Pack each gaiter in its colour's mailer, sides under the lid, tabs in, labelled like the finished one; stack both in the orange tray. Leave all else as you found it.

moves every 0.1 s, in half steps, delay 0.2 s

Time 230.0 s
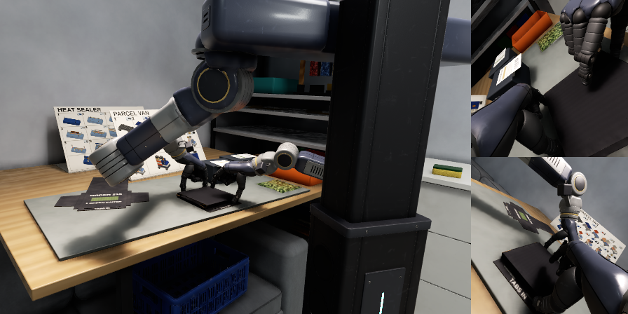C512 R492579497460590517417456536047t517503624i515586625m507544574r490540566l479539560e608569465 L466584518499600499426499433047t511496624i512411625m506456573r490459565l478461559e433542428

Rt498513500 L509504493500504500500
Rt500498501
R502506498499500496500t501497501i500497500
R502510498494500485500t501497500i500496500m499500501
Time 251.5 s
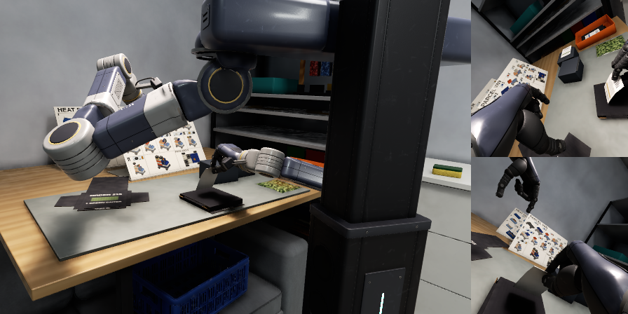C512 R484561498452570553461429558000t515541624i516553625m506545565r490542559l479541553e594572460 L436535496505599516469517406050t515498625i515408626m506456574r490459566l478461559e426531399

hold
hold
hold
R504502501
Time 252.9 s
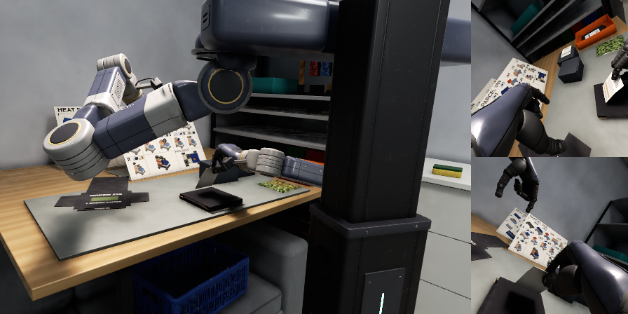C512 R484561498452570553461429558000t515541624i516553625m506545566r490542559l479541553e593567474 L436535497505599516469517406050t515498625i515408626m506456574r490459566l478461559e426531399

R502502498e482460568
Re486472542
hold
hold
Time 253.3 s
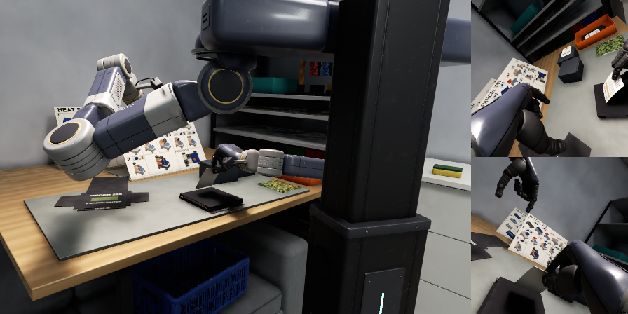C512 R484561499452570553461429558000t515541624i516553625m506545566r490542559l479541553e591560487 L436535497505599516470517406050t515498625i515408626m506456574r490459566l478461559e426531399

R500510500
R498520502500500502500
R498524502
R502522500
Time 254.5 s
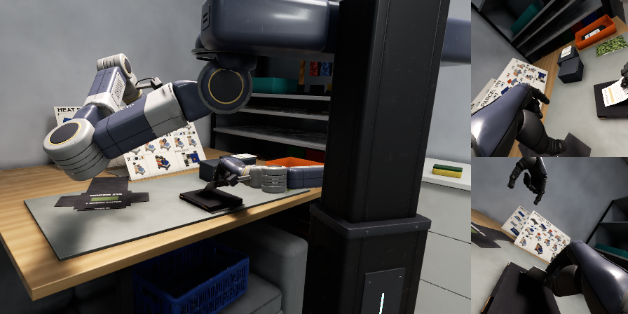C512 R487573495452570553459429557000t515541624i516553625m506545566r490542559l479541553e596562485 L436535496505599516469517406050t515498625i515408626m506456574r490459566l478461559e426531399

R505524495
R505520497
R505514497
R502510498498498498500
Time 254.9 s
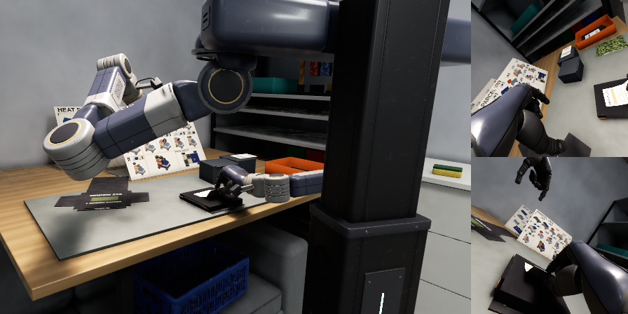C512 R488578494452570553458429556000t515541624i516553625m506545566r490542559l479541553e597562484 L436535496505599516469517406050t515498625i515408626m506456574r490459566l478461559e426531399

R500504502492494487500t500501500i500499500
R497498508485492476500t500499500i500501500
R495496509479494475500t500498500i500502500
R493496505477498477500t500500499i500500499
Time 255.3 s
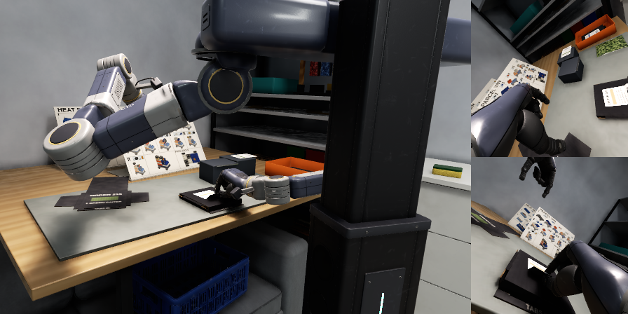C512 R488579494455575549451434558000t515541624i516554625m506545566r490542559l479541553e597561485 L436535496505599516469517406050t515498625i515408626m506456574r490459566l478461559e426531399

R493496507477500479500t500499500i500501500e469486520
R493498507477500479500t500496500i499504500
R495500509475500478500t500488501i499510501m500499503r500500502l500499502
R495504509475500478500t500490501i499506501m500499505
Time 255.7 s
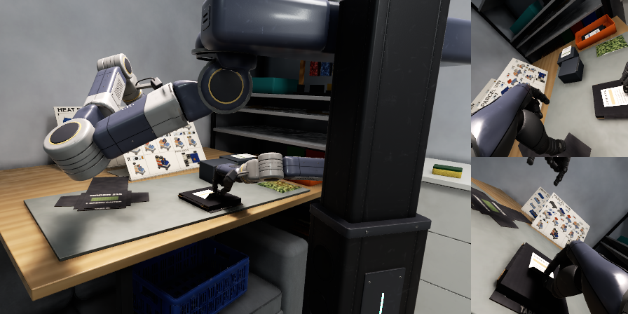C512 R487579495470589534440455566000t515540623i516554625m506545566r490542559l479541553e591559489 L436535496505599516469517406050t515498625i515408626m506456574r490459566l478461559e426531399

R493504509477500479500t500485500i499510500m500500504l501498503
R493504507477498479500t500490500i499504500m500501503r499500502l501498503
R495506505475500478500t501488500i500506500m500500502
R497508504475500478500t501490500m500500502r500500502l500500502
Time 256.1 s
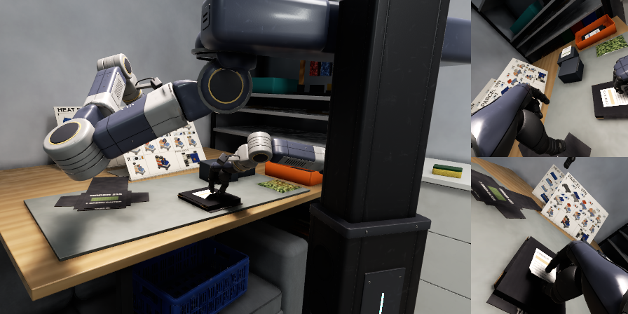C512 R485579497486598516434478572011t515528624i515564625m507544570r490542561l479539555e583554493 L436535497505599516469517406050t515498625i515408626m506456574r490459566l478461559e426531399

R497508504475500478500t500492501i500503500r500500502
R500508502478500481500t500492501i500504500m500500502r500500502l500500501e467470520
R505506497488500488500l500500501
R507508493495500495500i500508500r500499501
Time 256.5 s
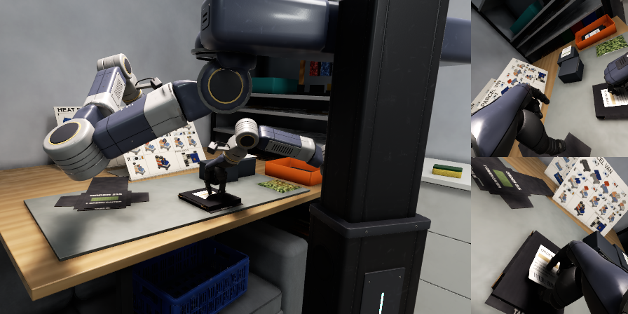C512 R485580498502600497433503574022t515519624i515567625m507544572r490542563l479538558e575549497 L436535497505599516469517406050t515498625i515408626m506456574r490459566l478461559e426531399

R509510493t500502500i500508500m500499501r500499501l500501501
R509510491500500500500t500502500i500510500
R507508493502500502500i500509501r500499501
R507508493t500498500i500511501
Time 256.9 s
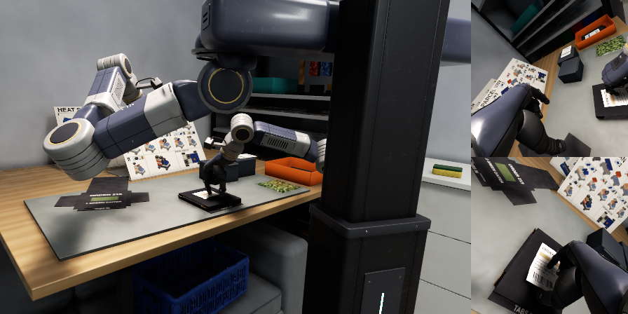C512 R486580497505600494433508574028t515515624i515574625m507544574r490541565l478539559e575549497 L436535496505599516469517406050t515498625i515408626m506456574r490459566l478461559e426531399

R507508493502500500500i500511501r500499501
R507510495t500496500i500511500
R507510495t500496500i500511500
R507510495500500500500t500496500i500511500
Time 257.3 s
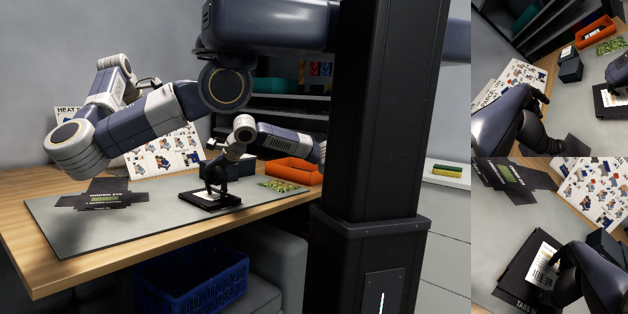C512 R486580495504600495433506574032t515515624i515580625m507543574r490540566l478539559e576550496 L436535496505599516469517406050t515498625i515408626m506456574r490459566l478461559e426531399

R506510497t500496500i500511500
R506508497502502500500t500497500i501511499
R506498499504502503500
R500488502505500505500
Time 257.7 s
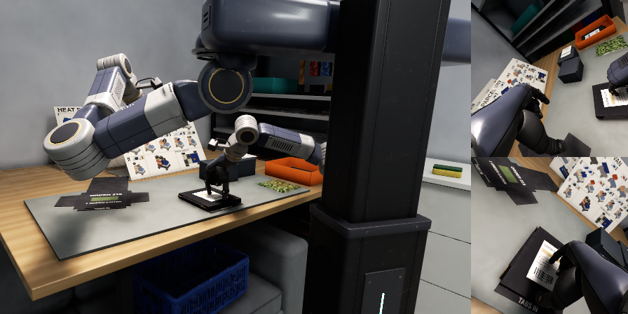C512 R487580494503600496432505574040t515510624i515587625m507543574r490540566l478539559e577550496 L436535496505599516469517406050t515498625i515408626m506456574r490459566l478461559e426531399

R474488511505500507500i500496501
R453496516505500505500i500492501
R460508509i500492501
R480516497
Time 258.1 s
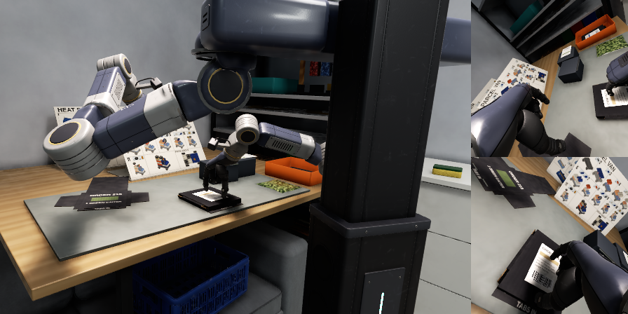C512 R483578496500600500433500574044t515509624i516592625m507543574r490540566l478539559e574549496 L436535497505599516469517406050t515498625i515408626m506456574r490459566l478461559e426531399

R495516493
R503514496i499499500
hold
R504506499
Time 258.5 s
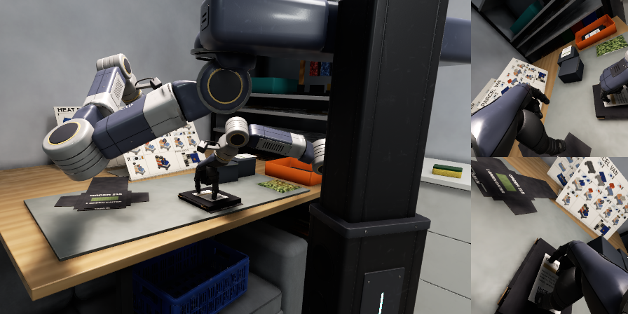C512 R479580496500600500433499574041t515509624i516586626m507543574r490540566l478539559e572549495 L436535496505599516470517406050t515498625i515408626m506456574r490459566l478461559e426531399

R502498498t500499500
R506488501
R518486513e512492512
R533490525e528496514
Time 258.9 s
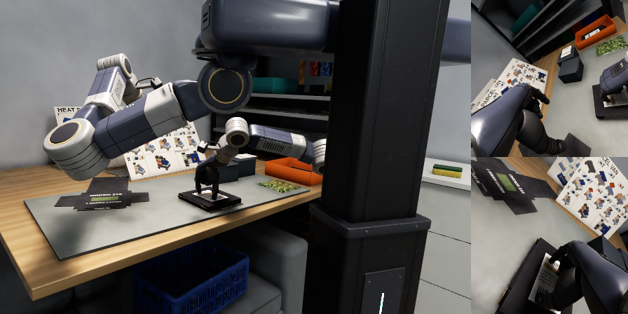C512 R479580496500600500433500574041t515509624i515585626m507543574r490540566l478539559e572548496 L436535497505599516470517406050t515498625i515408626m506456574r490459566l478461559e426531399

R538498530e535502509
R537506527e534506505
R522512517
R507516505
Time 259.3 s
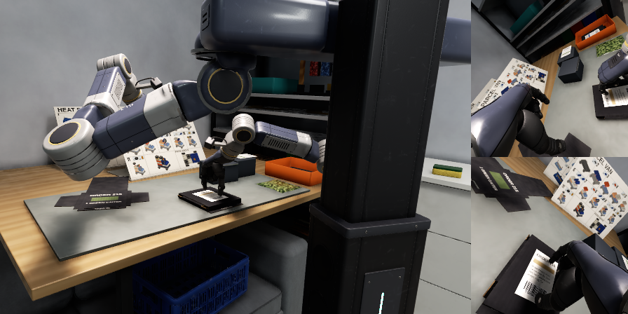C512 R485578502499600500433499574041t515508624i515585626m507543574r490540566l478539559e579549497 L436535497505599516469517406050t515498625i515408626m506456574r490459566l478461559e426531399

R502516498
R502512498
hold
R502506498
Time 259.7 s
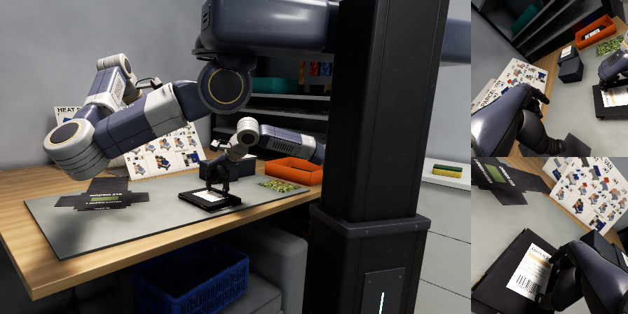C512 R486580503499600501433499574041t515508624i515585626m507543574r490540566l478539559e580550497 L436535496505599516469517406050t515498625i515408626m506456574r490459566l478461559e426531399

R502494498
R503476496
R495448491
R488436484
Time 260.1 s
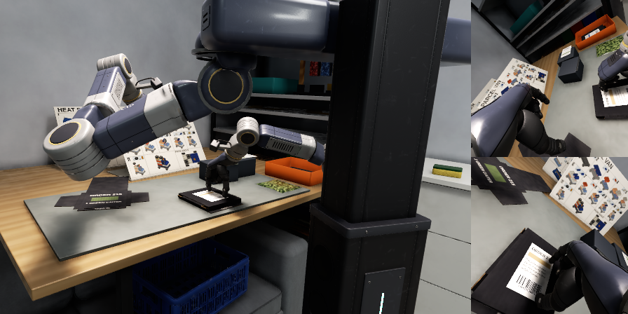C512 R487579503500600500433500574041t515508624i515585626m507543574r490540566l478539559e580549497 L436535497505599516469517406050t515498625i515408626m506456574r490459566l478461559e426531399

R492456487e473472517
R499486496
hold
hold
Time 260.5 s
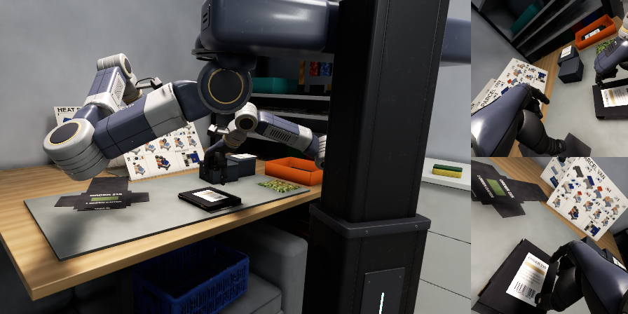C512 R484569501500600501433499574041t515508624i515585626m507543574r490540566l478539559e575545500 L436535496505598516469517406050t515498625i515408626m506456574r490459566l478461559e426531399

hold
Rt500495501i501507499m499501505r500500501
Rt500481498i502522494m498512523r500500512l501499507
Rt500466490i504531490m497546539r497523541l499506528
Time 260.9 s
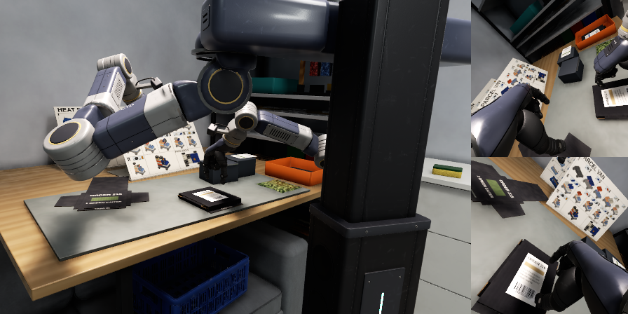C512 R485569501500600500433499574042t515508624i515585625m507543575r490540566l478539559e575545500 L436535497505599516469517406050t515498625i515408626m506456574r490459566l478461559e426531399

Rt499464484i505534485m498577530r494565546l495539545
Rt499474484m499575509r495588523l490579523
Rt500487490i503514491r500569498l490576499
hold
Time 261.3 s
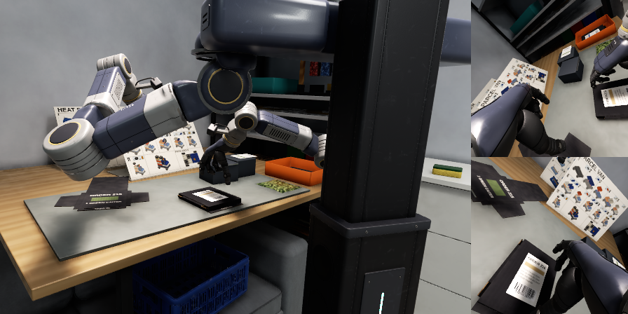C512 R484569501500600500433499574096t515472614i519621613m503601617r486578615l474557600e575545500 L436535497505599516469517406050t515498625i515408626m506456574r490459566l478461559e426531399

Rt501498498r503510494l501514489
R502500498500498500500l501507492
R502504498500484500500
R500506498500470500500
